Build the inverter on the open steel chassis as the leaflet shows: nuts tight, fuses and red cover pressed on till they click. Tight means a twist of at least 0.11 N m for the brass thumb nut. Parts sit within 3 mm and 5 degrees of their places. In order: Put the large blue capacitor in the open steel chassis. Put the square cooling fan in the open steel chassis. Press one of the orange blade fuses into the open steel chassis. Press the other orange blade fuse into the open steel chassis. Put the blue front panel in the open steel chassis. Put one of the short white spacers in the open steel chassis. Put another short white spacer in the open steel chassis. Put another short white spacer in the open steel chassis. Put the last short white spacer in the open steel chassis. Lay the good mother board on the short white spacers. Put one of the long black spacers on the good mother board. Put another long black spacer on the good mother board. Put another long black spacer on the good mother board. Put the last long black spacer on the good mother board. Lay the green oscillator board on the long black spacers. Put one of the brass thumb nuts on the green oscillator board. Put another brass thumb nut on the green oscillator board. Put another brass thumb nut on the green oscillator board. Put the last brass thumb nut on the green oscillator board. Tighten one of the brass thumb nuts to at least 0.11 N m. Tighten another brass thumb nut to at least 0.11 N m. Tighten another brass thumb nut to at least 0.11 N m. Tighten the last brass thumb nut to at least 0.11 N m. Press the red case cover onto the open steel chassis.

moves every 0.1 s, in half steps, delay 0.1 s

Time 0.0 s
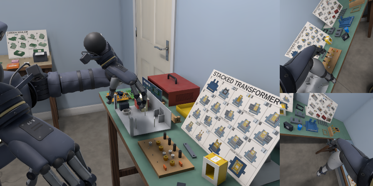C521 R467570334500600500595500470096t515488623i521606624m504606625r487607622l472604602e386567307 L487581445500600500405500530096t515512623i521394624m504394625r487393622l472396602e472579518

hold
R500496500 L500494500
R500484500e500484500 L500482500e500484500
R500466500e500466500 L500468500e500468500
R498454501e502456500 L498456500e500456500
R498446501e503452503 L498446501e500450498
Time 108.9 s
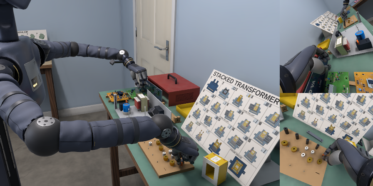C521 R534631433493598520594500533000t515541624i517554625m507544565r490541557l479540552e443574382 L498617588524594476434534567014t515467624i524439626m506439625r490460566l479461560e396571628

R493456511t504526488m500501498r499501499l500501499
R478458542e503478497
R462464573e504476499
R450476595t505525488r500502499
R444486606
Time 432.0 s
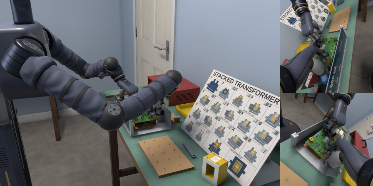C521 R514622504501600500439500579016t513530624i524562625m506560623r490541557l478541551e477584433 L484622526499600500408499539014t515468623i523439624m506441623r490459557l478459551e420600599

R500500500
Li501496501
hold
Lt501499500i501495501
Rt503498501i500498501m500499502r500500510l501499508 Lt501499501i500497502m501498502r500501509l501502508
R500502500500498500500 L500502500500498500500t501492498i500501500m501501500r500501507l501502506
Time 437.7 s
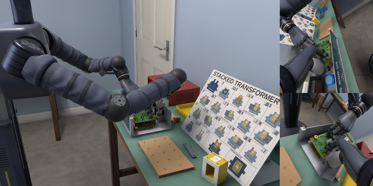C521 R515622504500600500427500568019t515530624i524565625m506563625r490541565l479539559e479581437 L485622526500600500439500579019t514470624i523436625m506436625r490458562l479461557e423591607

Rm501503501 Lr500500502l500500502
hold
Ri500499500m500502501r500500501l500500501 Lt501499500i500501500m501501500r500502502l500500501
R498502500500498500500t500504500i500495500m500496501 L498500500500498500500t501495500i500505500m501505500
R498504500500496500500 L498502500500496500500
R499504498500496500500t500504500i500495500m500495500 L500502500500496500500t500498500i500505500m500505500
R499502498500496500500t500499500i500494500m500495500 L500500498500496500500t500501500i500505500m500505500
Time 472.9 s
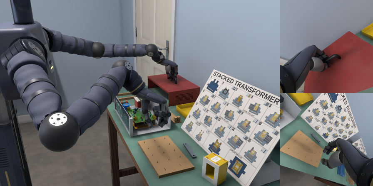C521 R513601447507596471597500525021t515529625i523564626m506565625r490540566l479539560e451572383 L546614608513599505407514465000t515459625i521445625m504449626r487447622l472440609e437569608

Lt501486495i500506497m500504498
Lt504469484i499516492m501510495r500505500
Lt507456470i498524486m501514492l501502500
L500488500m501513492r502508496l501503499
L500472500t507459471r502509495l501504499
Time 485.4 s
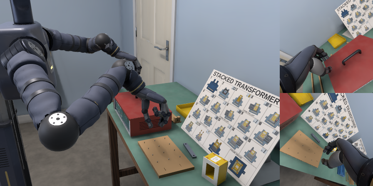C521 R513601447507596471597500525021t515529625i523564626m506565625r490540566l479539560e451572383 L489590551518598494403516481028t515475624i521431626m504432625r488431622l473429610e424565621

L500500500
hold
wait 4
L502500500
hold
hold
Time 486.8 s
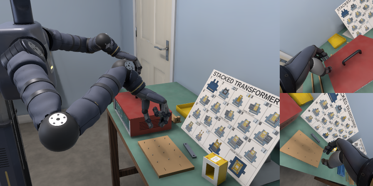C521 R513601446507596471597500525021t515529625i523564626m506565625r490540566l479539560e451572383 L489590551518598494403516481028t515475624i521431626m504432625r488431622l473429610e424565621

hold
hold
hold
hold
hold
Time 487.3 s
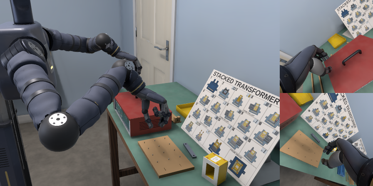C521 R513601446507596471597500525021t515529625i523564626m506565625r490540566l479539560e451572383 L489590551518598494403516481028t515475624i521431626m504432625r488431622l473429610e424565621

done
